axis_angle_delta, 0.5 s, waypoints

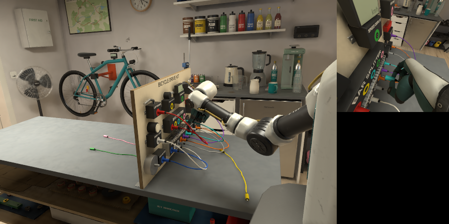R 583 -557 173, 45 18 -87, 9 -98 -15, 1, tips 18 35 106, 19 56 108, 7 45 62, -10 43 56, -22 42 51. Base. Camera 68 391 560, 54 -79 -29, -84 -55 -5

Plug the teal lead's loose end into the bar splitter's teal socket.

position: 1.0 0.2 -0.3; rotation: -0.80 -0.60 -0.01 0.4; gripper: 0.0; thumb: 0.0 0.4 -0.2; index: 0.0 -0.5 -0.2; middle: 0.0 0.0 0.0; ring: 0.0 0.0 0.0; little: 0.1 0.0 0.1
